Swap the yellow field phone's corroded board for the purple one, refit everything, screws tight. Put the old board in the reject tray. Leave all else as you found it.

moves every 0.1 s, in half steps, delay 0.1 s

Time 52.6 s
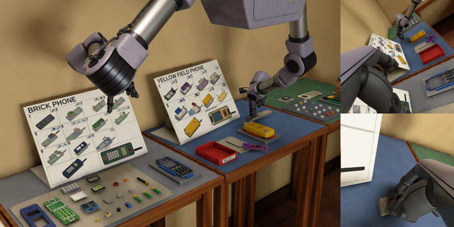C521 R592682716500600500510500600009t515534625i521558627m505559626r488543556l472540551e614595624 L454615585514599511435517426096t515512623i526395624m505394625r484394622l460398603e461563490

Rt500493500i501509499m500507500r500499503l500499503
Ri501510498m500507499r500499505l501498505
Rt500497500i501506499m500503500r500499506l501498506
Ri500501500r500499506l500499505
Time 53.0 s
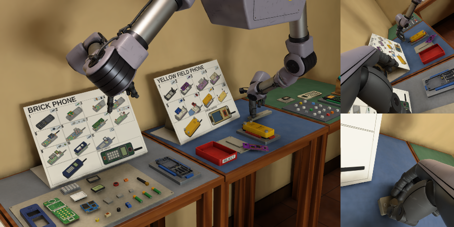C521 R592682716500600500510500600023t515528625i522567625m505566625r488542560l473538555e614595624 L454615585514599511435517426096t515512623i526395624m505394625r484394622l460398603e461563490

Rt500501500i500498501m500498500r500499505l500499504
R500494500r500499504
R499470498500502500500i500498500
R500450489500510500500
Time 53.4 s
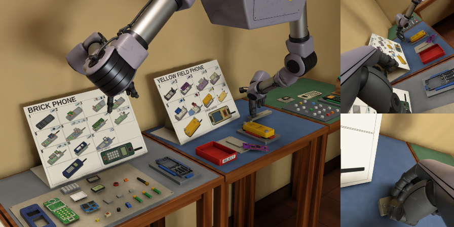C521 R592680716500600500510500599021t515529625i522565626m505564625r489540565l473537559e615595624 L454615585514599511435517426096t515512623i526395624m505394625r484394622l460398603e461563490

R502446458498536501500
R504456427498562501500
R502476403500582500500
R502494397499590498500
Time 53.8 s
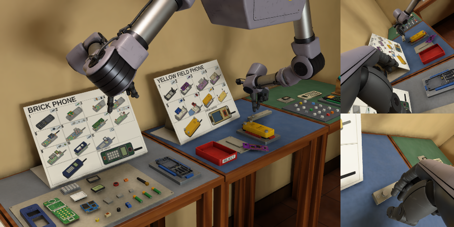C521 R593670704499600500542501591020t515529625i522564626m505564625r489540566l473537559e618595615 L454615585514599511435517426096t515512623i526395624m505394625r484394622l460398603e461563490

R502500393499592498500
R503502394499592498500
R505502394499592498500
R502502393497594499500
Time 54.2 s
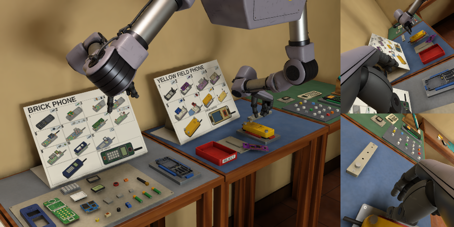C521 R594670679499600501594500535020t515529625i522564626m505564625r489540566l473537559e606597600 L454615585514599511435517426096t515512623i526395624m505394625r484394622l460398603e461563490

R502502393497592499500
R504502396497590499500
R503506416497580499500
R502510445497566499500
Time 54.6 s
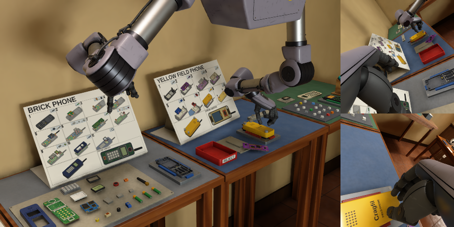C521 R594670659499600500598501479020t515529625i522564626m505564625r489540566l473537559e603597596 L454615585514599511435517426096t515512623i526395624m505394625r484394622l460398603e461563490

R500518474497552499500
R499522492499538498500
R500514500499520498500
R500504500498506501500
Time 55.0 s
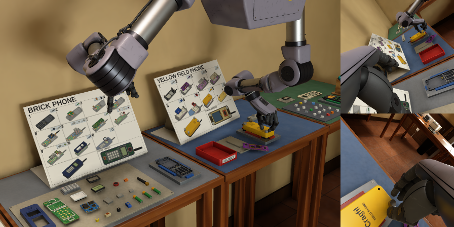C521 R594673654501600500584499446020t515529625i522564626m505564625r489540566l473537559e603597599 L454615585514599511435517426096t515512623i526395624m505394625r484394622l460398603e461563490

R500500500
hold
Rt500503500i500497500m500498500
R500502500t500506500i499494500m500495500
R500506500
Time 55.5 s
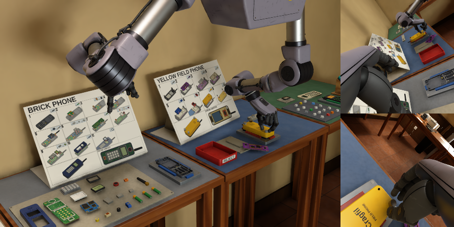C521 R594673654500600499584500446019t515530625i522564626m505564625r489540566l473537559e604597600 L454615585514599511435517426096t515512623i526395624m505394625r484394622l460398603e461563490

R502506499t500505500i499494500m500495500
R502504499t500505500i499494500m500495500
R502502499500496500500t500500499i500499500m500495500
R499502498500492500500t500500499i500500499m500497500
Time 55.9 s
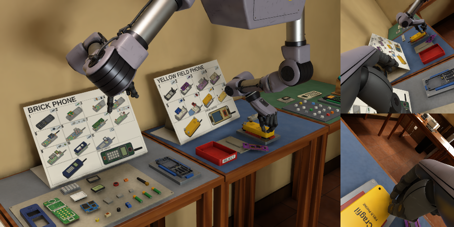C521 R595674654500600499584500446008t515534625i521558626m505558625r489540566l473537559e604597600 L454615585514599511435517426096t515512623i526395624m505394625r484394622l460398603e461563490

R499502498500488500500t501508498i500495498m500498499
R498500501500484500500t501514497i499492498m500497498r500500497l500500498
R500500500500476500500
R500500500500460500500t501512496m500496497r500500497l500500497
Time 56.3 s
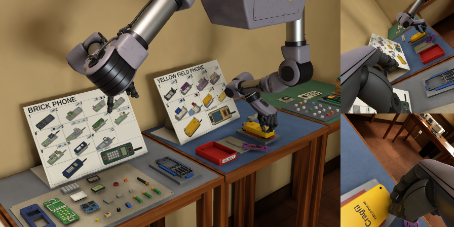C521 R595674654500600499590500456006t515536625i521557626m505556626r489540564l473537558e603597597 L454615585514598511435517426096t515512623i526395624m505394625r484394622l460398603e461563490

R500500500500430500500i499492497m500495497r500500497
R500500500501404502500t501513496i499491497l500500498
R499500498503392501500t501514495i499490496m500494497r500500497l500500498
R500500500502390499500t501515495r500500497l500500498
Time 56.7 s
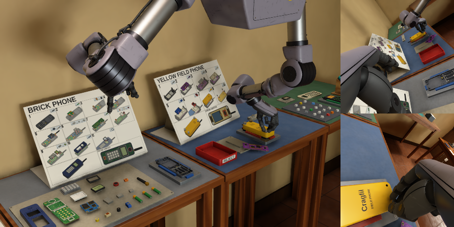C521 R595674654500600499600500501006t515536624i521557626m505556625r489540561l473537556e603595588 L454615585514599511435517426096t515512623i526395624m505394625r484394622l460398603e461563490

R500500500500390500500m500494497l500501498
R500500500501386502500r500501497l500501498
R500500500503386501500l500501498
R500500500501388502500
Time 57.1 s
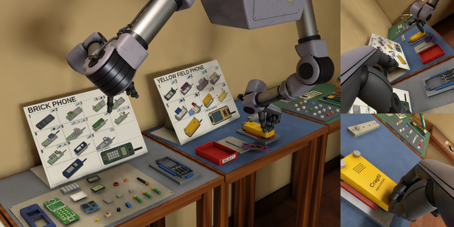C521 R594675654500600499567501575005t515536625i521556626m505556625r488541558l473538553e613588574 L454615585514599511435517426096t515512623i526395624m505394625r484394622l460398603e461563490

R500500500501390502500r500501499l500501499
R501498502501394502500
R501498502501412502500
R501498502499430503500r500501499l500501499
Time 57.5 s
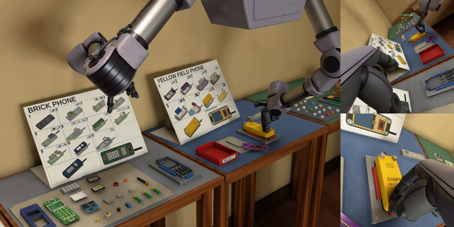C521 R594674654501600499491501600005t515536625i521556626m505556625r488542556l473539552e631582572 L454615585514598511435517426096t515512623i526395624m505394625r484394622l460398603e461563490

R501498502499436503500
R499498503501438502500
R499498503501436502500
R499498503500436500500
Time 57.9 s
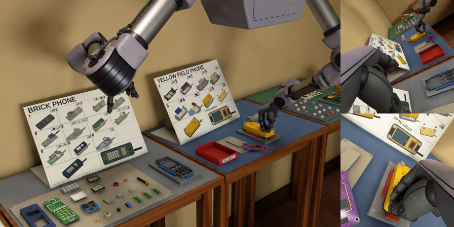C521 R594674654501600500444501583005t515536625i521556626m505556625r488543555l472540551e639579577 L454615585514598511435517426096t515512623i526395624m505394625r484394622l460398603e461563490

R499498503498432501500
R499498503498420501500
R497498503499408503500
R496498502499400503500
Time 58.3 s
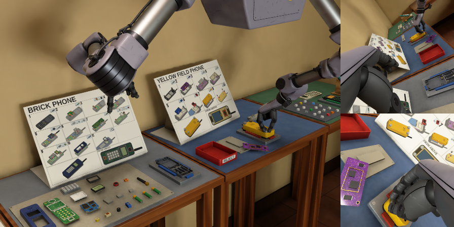C521 R595674654501600500406501535005t515536625i521556626m505556625r488543555l472540551e652576596 L454615585514598511435517426096t515512623i526395624m505394625r484394622l460398603e461563490

R497498503496392502500
R497498503496388502500
R497498503498388501500
R496500502498388501500
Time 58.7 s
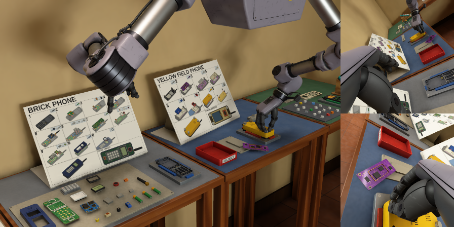C521 R595674654501600500406501467005t515536625i521556626m505556625r488543555l472540551e651579609 L454615585514599511435517426096t515512623i526395624m505394625r484394622l460398603e461563490

R496500502498388501500
R498500501497390499500
R498500501497390499500
R498500501497390499500
